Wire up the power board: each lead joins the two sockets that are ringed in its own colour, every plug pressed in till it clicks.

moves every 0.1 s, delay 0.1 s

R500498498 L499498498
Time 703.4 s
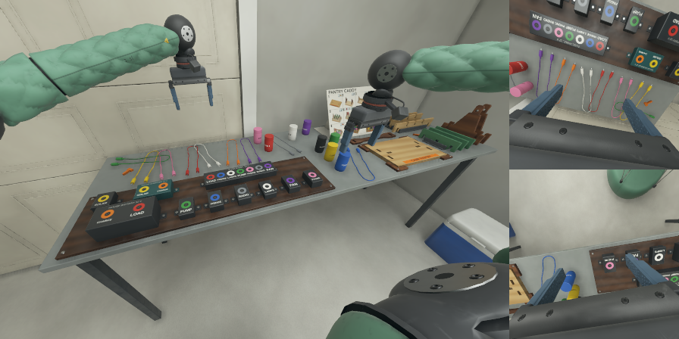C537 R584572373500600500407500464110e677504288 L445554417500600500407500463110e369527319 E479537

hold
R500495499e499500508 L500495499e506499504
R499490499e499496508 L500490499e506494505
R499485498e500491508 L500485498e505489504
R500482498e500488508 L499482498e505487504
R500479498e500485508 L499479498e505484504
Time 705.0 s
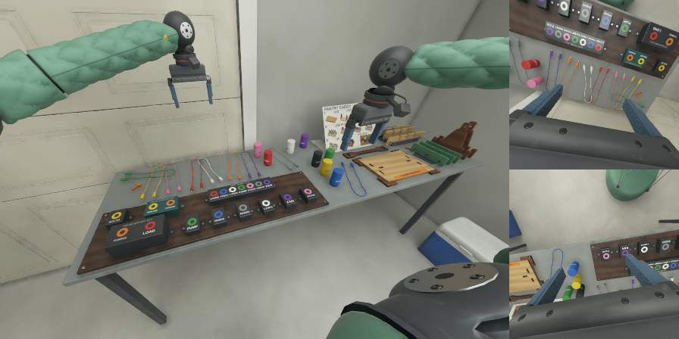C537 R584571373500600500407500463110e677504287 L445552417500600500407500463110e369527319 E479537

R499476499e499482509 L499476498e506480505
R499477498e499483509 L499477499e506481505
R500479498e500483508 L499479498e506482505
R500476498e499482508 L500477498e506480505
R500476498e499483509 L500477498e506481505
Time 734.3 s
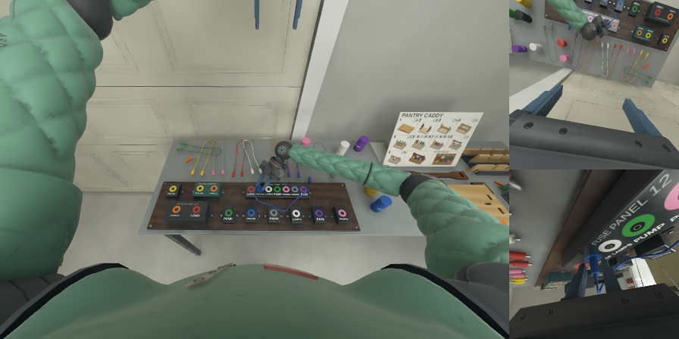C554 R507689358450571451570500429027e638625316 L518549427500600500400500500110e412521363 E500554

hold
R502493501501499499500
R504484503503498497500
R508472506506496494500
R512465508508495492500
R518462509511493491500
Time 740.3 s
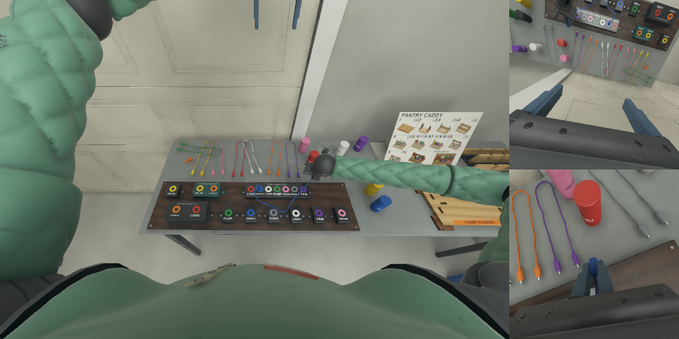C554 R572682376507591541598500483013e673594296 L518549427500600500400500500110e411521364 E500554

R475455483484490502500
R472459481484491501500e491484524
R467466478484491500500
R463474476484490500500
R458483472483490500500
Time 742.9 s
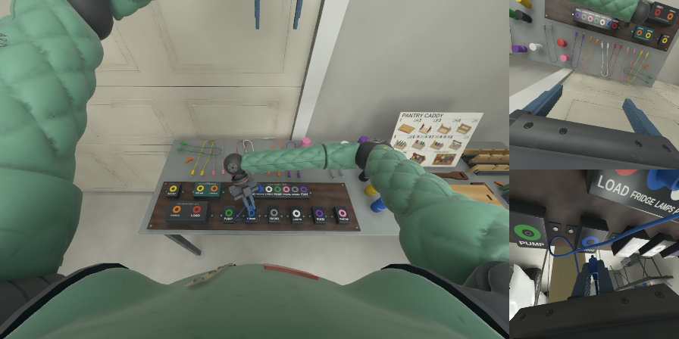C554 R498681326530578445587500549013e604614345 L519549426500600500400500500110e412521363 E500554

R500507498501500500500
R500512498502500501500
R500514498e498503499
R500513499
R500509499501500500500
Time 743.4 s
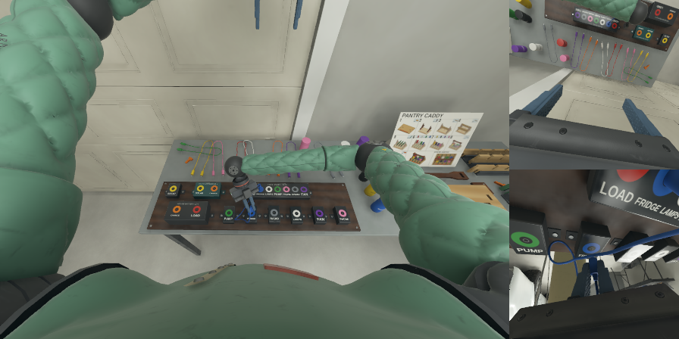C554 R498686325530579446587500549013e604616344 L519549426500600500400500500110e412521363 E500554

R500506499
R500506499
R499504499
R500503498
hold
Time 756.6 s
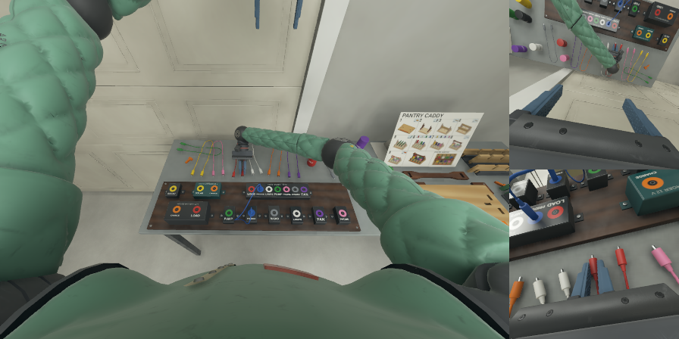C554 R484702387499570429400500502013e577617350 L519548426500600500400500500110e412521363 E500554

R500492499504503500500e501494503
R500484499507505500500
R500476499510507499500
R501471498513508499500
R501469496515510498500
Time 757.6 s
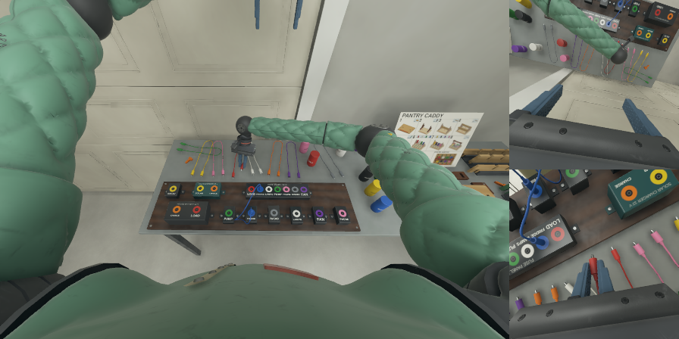C554 R485679384490594468405500531013e604601351 L519549426500600500400500500110e412521363 E500554

R503474491515510494500
R504474490515510493500
R503474490514510493500
R504476489514511493500
R505477488514511492500
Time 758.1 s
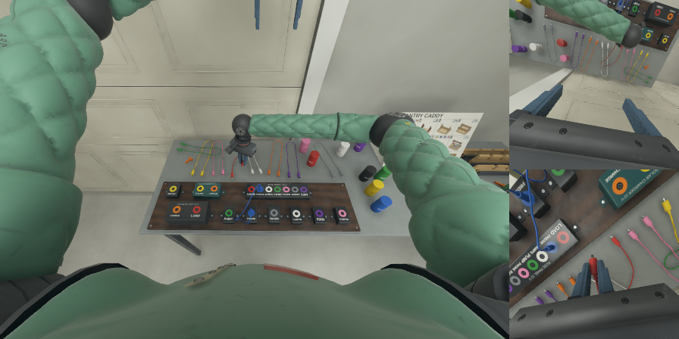C554 R487668380496600493411500546013e609593353 L519549426500600500400500500110e412521363 E500554

R505480487514511491500
R505482486513510491500e490485509
R507488482512510490500e488490508
R508494479512511489500e486495507
R509501477512511489500
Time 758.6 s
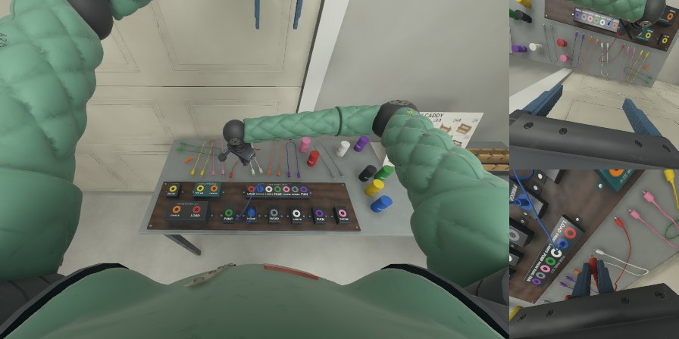C554 R491659372513598516422500563013e608585356 L519548426500600500400500500110e412521363 E500554

R509506478512510489500
R509511479512510488500
R508514480511511487500
R507518482510511487500
R506521484510510487500
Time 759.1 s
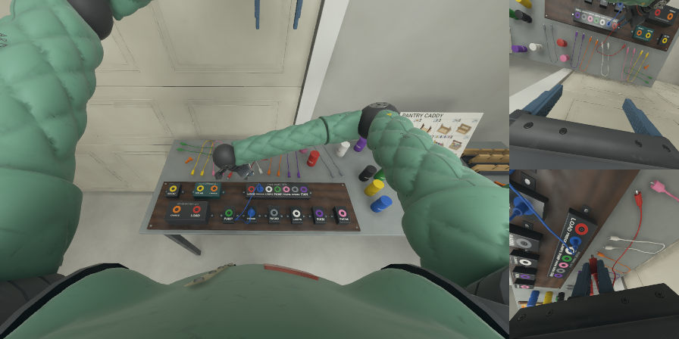C554 R496666361540586532438500578013e595591359 L519549426500600500400500500110e412521363 E500554

R505524487509510488500e471519500
R503527491508509488500e471519499
R501523496506507491500e475515499
R500519498504505493500e479507501
R501512499503503496500e486499503
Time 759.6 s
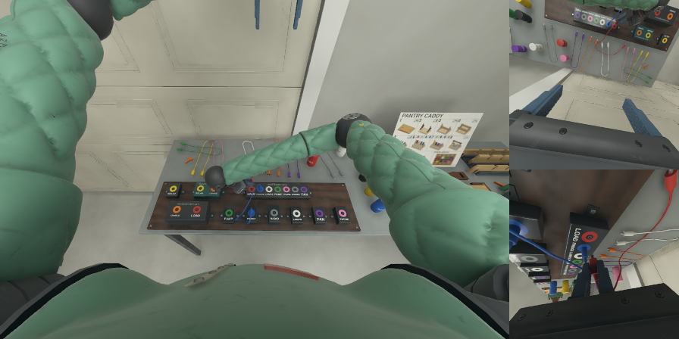C554 R498679358560572534450501586013e582599358 L519549426500600500400500500110e413521363 E500554

hold
hold
hold
R500504499
R500511499
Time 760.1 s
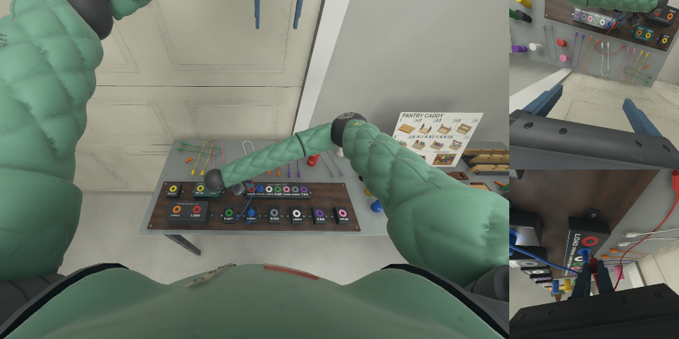C554 R498680358561571535451500587013e580598359 L519548426500600500400500500110e413521363 E500554

R500514499
R500513499
R500511499
R500509498e496503499
R501508498e495501500
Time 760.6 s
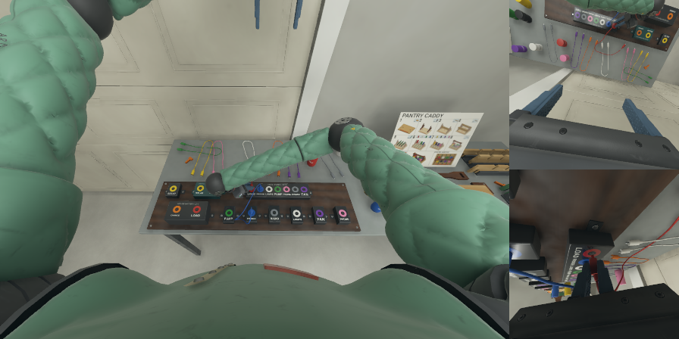C554 R498688358561571535451500587013e579602357 L519549426500600500400500500110e413521363 E500554

R501508499e496503499
R501509499500500500500
R501510499
R501508499
hold
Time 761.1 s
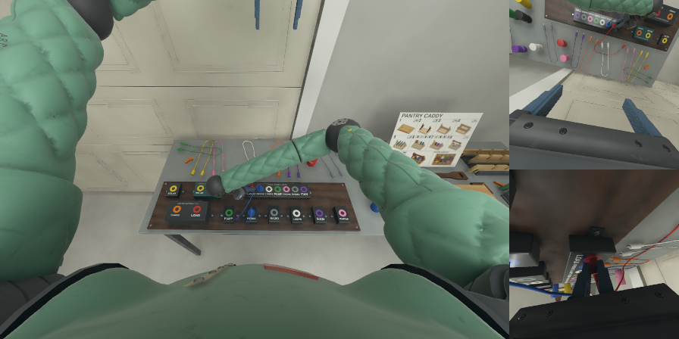C554 R497690359563569536450500587013e577603358 L519549427500600500400500500110e413521364 E500554

hold
hold
R501502499
R501499499
R501498499
hold
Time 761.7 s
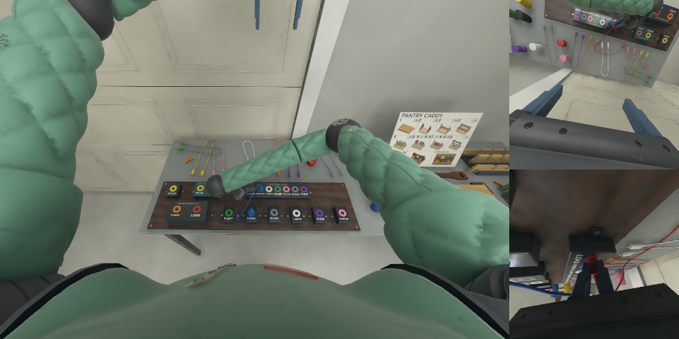C554 R498690358562570535450500587013e577603358 L519549427500600500400500500110e413521364 E500554

hold
hold
R500498499500500500514
hold
hold
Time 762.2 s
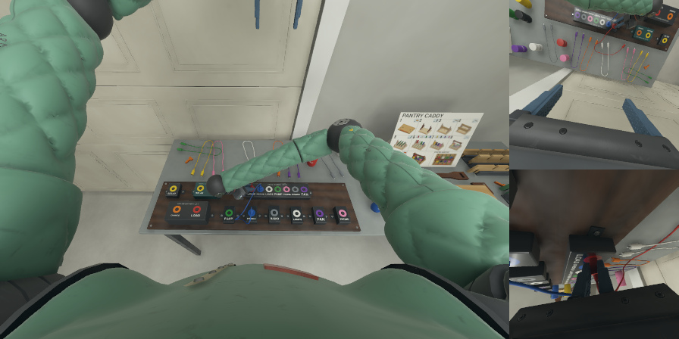C554 R498690358562571535450500587013e578603357 L519548426500600500400500500110e413521363 E500554

hold
R500498498
R499493497499500502500
R496487496497499505500
R494480496495498508500e513489503
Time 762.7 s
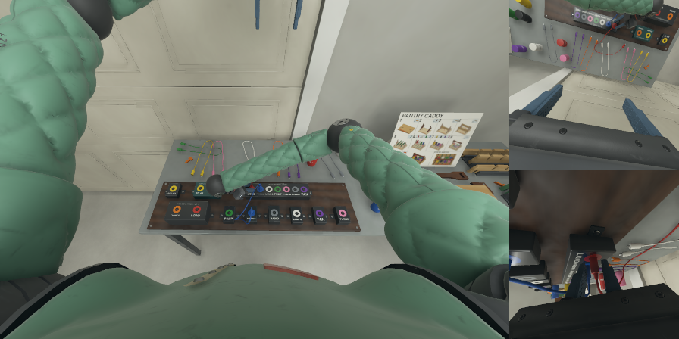C554 R497688358560572534450500587027e580602357 L519549426500600500400500500110e413521363 E500554

R492475495494497511500e517486503
R490470498493496513500e523484502
R489469501491495514500e526486500
R490472506490495514500e527487499
R490475511490495515500e528488498
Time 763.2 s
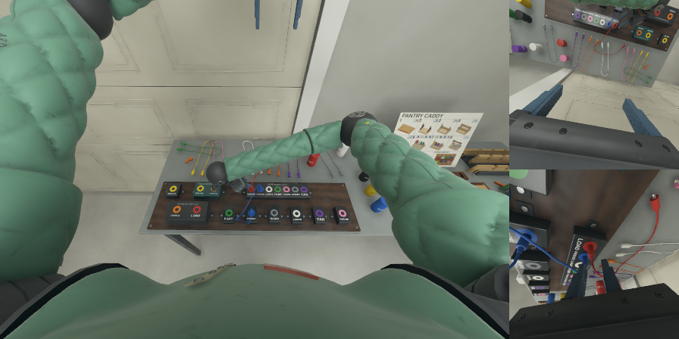C554 R492676357543586529445500584027e588596358 L519549426500600500400500500110e413521363 E500554

R491477516490496515500
R491479518490496514500
R490482519489495514500
R490485520489495514500
R490489522489496514500
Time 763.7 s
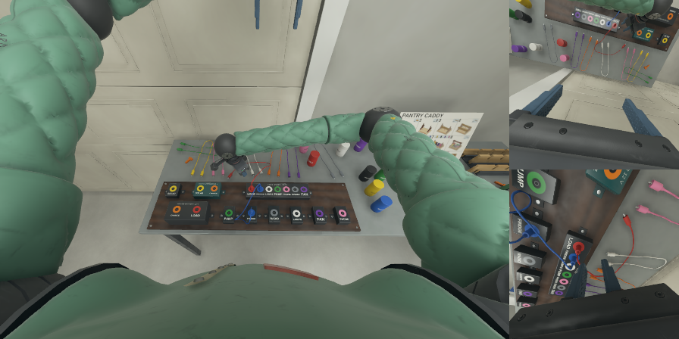C554 R487665365517598513438500578027e601591356 L519549426500600500400500500110e412521363 E500554

R489493523489496513500e510504495
R489498524489495513500e505508495
R488502524488495514500e503513494
R488508522488496514500e499518494
R489511520488496513500
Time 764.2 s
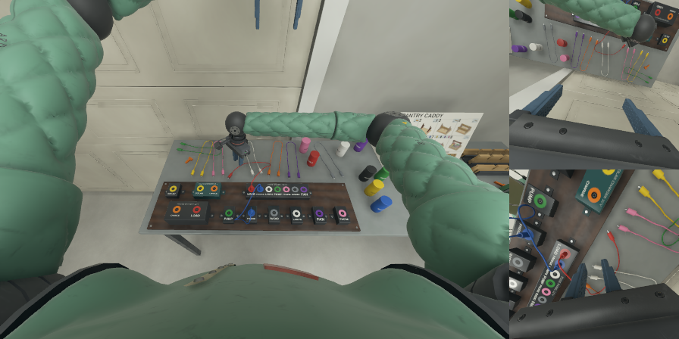C554 R481663379490599490431500572027e607596353 L519549426500600500400500500110e412521363 E500554

R490515519488495513500
R491518517488495512500
R491520516487495512500
R492522515487496512500
R493525513487496512500
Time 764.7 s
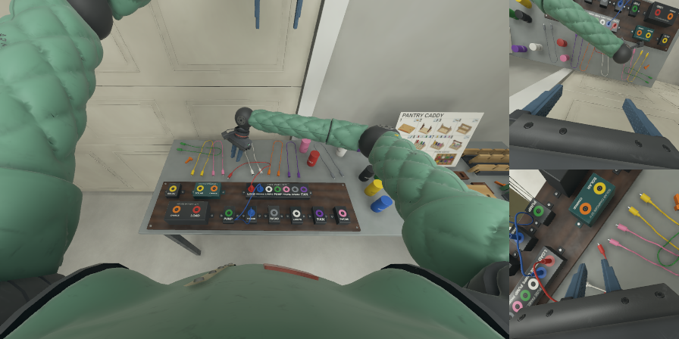C554 R476671388472591468425500566027e604605350 L519548426500600500400500500110e412521363 E500554

R493527511488496511500
R496529507489496509500
R497528503490496508500
R499524500492497506500
R499516499495499504500e480510498
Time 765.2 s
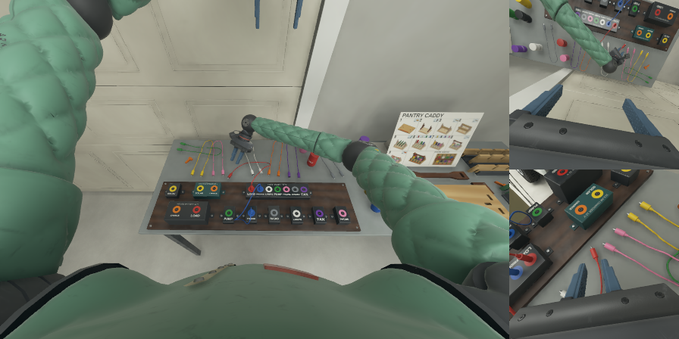C554 R474686394460575447420500561027e594619345 L519548426500600500400500500110e412521363 E500554

R501507499
hold
R500499499
hold
hold
hold
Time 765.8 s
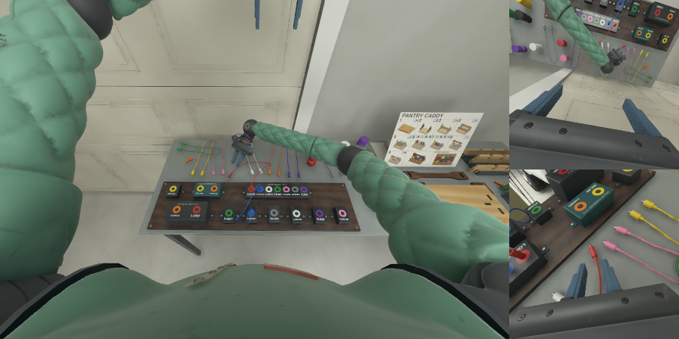C554 R474691394458571443420500560027e591621345 L519549426500600500400500500110e412521363 E500554

R499498499
hold
hold
hold
R497502495500497500500
R494507490500495500500
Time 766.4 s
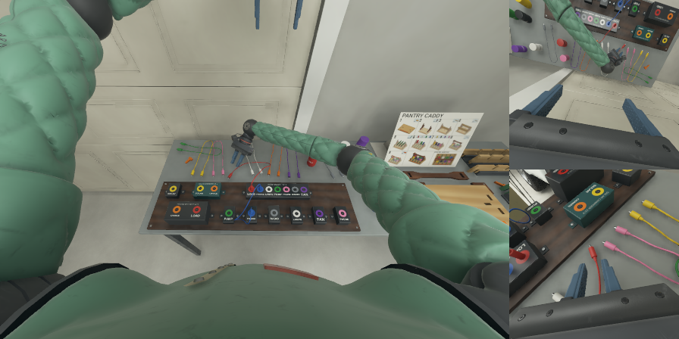C554 R474691394458571443420500560027e591621345 L519549426500600500400500500110e412521363 E500554

R490511485500493500500
R489513483500491500500
R489513483500491500500
R490512484500493500500
R494510488500495500500
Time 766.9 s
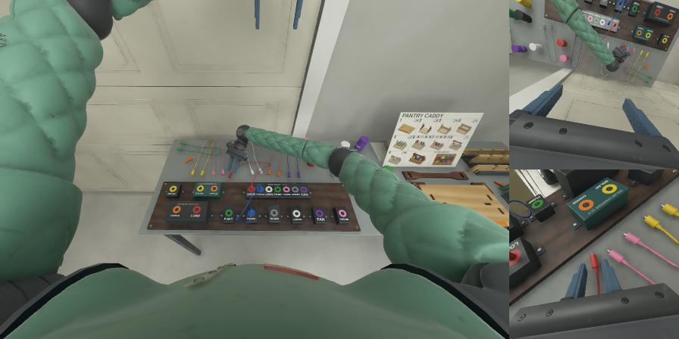C554 R468698386467570437412500547027e583625344 L519549426500600500400500500110e412521363 E500554

R496508492
R498507495
R499507496
R500504497
hold
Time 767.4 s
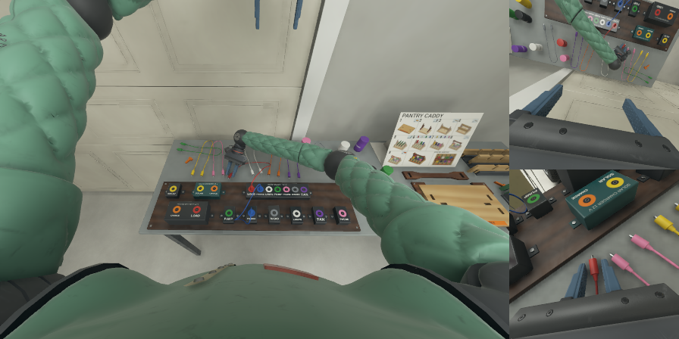C554 R467702384468570437411500545027e580626343 L519549426500600500400500500110e412521363 E500554

hold
R500499499500500500473
hold
hold
hold
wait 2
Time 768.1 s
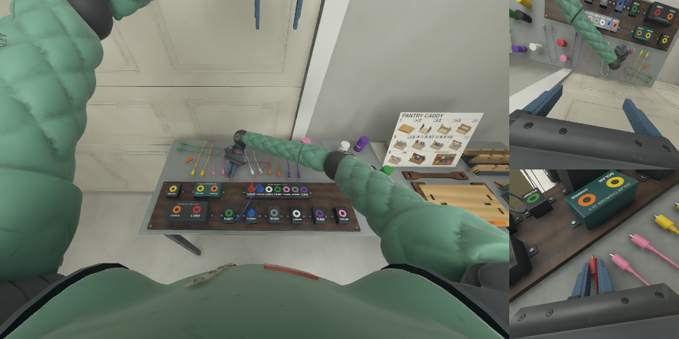C554 R467702384468570436411500545013e580627343 L519549426500600500400500500110e412521363 E500554

R500495498502499499500
R500489498504498498500
R501479498507496497500e500484511
R501471497510495495500
R501468492513493494500
R502474482515492494500
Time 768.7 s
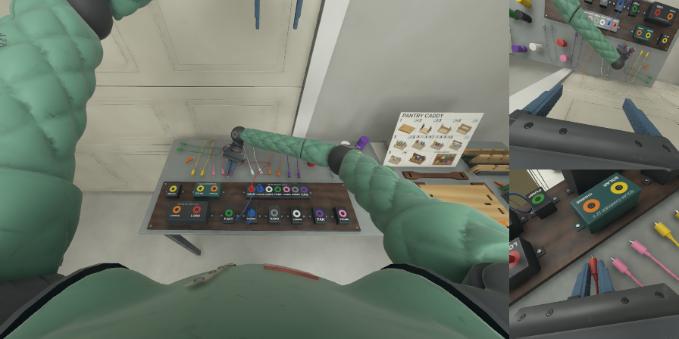C554 R467695383474577442409500541013e584621347 L519549426500600500400500500110e412521363 E500554

R504482474516492494500
R505488467517492494500
R505492464517492495500
R503494463516492496500e507489504
R500493462516492496500e501488506
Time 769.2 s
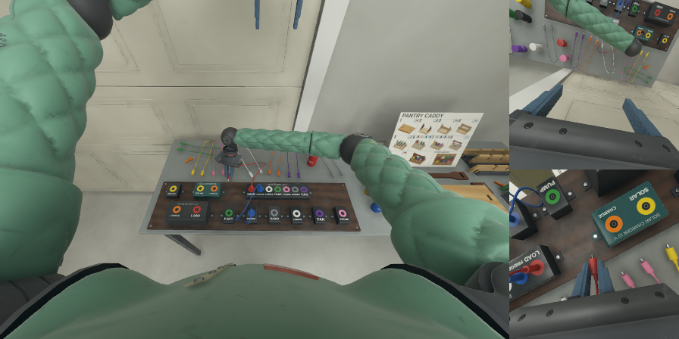C554 R469687370490593465404500527013e592612350 L519549426500600500400500500110e412521363 E500554

R498490464517492496500
R494487465517492496500
R490484466517492497500
R487483468517492498500
R484480470517492498500e476489510
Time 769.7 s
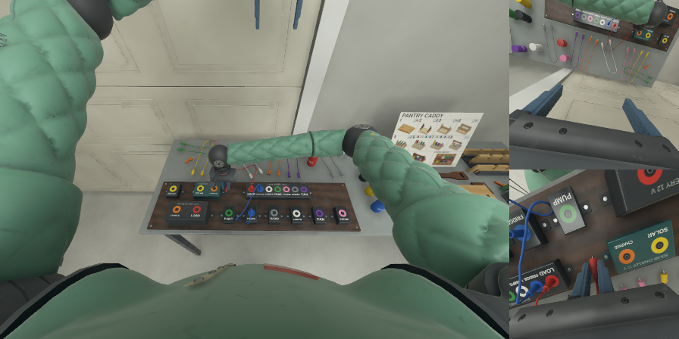C554 R467682351499600495401500513013e591605354 L519549426500600500400500500110e412521363 E500554

R481479473517492498500e471488511
R479479474517492499500e467488510
R477480476517492500500e465489509
R474480478518492500500e461490508
R472482480518492501500e459491506
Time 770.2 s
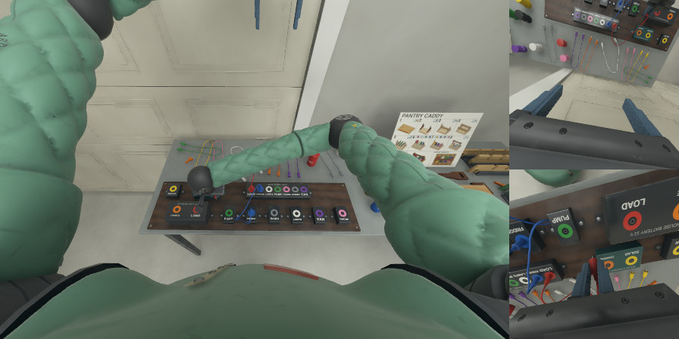C554 R457672338499597526400500498013e575599359 L519549426500600500400500500110e413521363 E500554

R470482483518492502500e458489505
R470485485518492502500e458489503
R471489486517492502500e460491501
R477498489516493503500e468495499
R484510492515493503500e477500498
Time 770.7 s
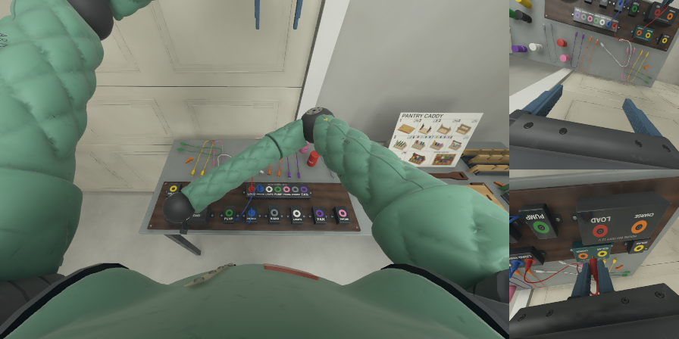C554 R441664330491583555401500484013e551594361 L519549427500600500400500500110e413521363 E500554

R493517495511494503500e488503497
R498518497508496502500e496505498
R501513499505498501500e500505498
R501506499e503502500
hold
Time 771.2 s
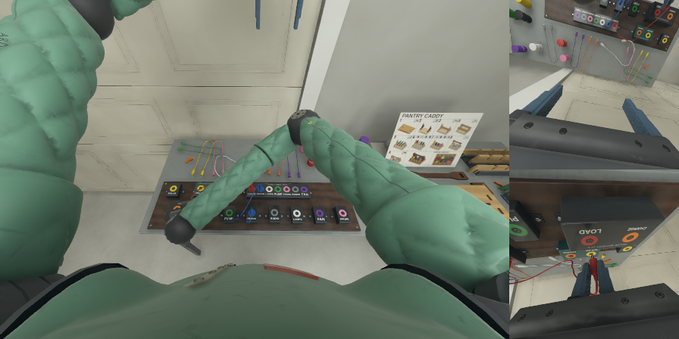C554 R437672328483571568403500475013e542596359 L519549427500600500400500500110e413521363 E500554

hold
hold
hold
hold
R502498498
hold
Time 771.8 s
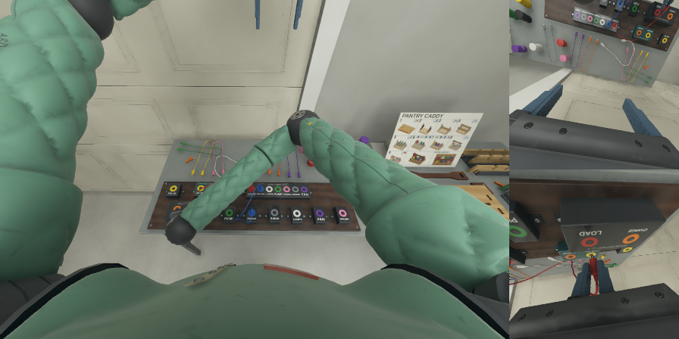C554 R437672328483571568403500475013e543596360 L519549427500600500400500500110e413521363 E500554

hold
R501499499
hold
R501500499
R501504499
R501509499
R501512499
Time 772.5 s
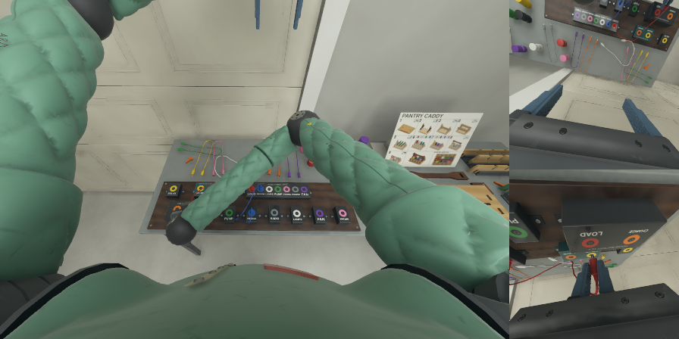C554 R437674328483571568403500475013e543598359 L519549427500600500400500500110e413521363 E500554

R501513499e504505499
R501512499e503503499
R501509498e503503499
R501508498e504504499
R501508499e504503500
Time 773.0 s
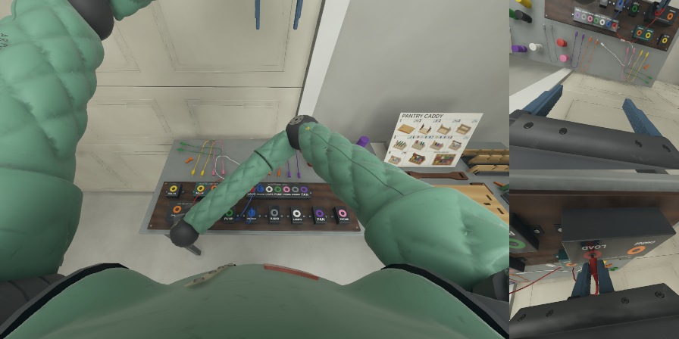C554 R437680328483571568403500475013e542600358 L519549427500600500400500500110e413521363 E500554

R501508499
R501510499499500500500
hold
hold
hold
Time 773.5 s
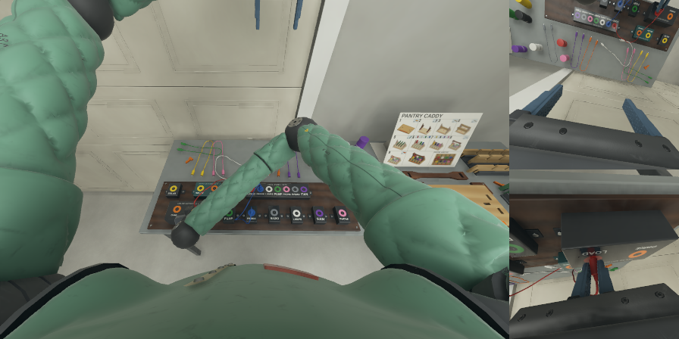C554 R437682328482570569403500475013e541601358 L519549427500600500400500500110e413521364 E500554

hold
R501502499
R501498499
hold
R501497499
hold
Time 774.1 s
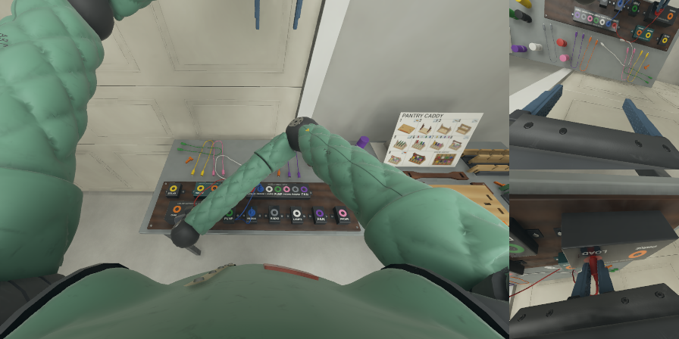C554 R437681327483571568403500475013e543601357 L519549427500600500400500500110e413521363 E500554

hold
R501498499
hold
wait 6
R501498499500500500514
hold
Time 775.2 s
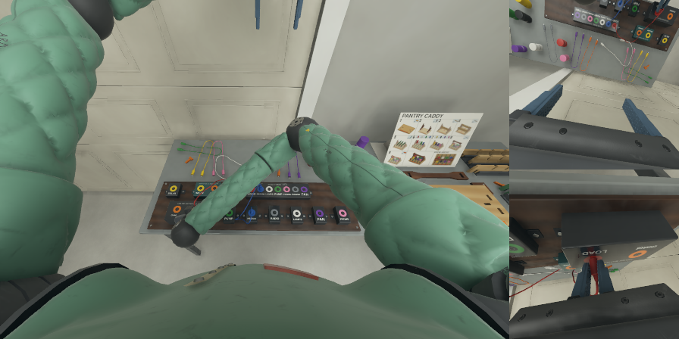C554 R437682328482571568403500475013e543601357 L519549427500600500400500500110e413521363 E500554

hold
R501499499
hold
R501494497499499500500
R502486494497498499500
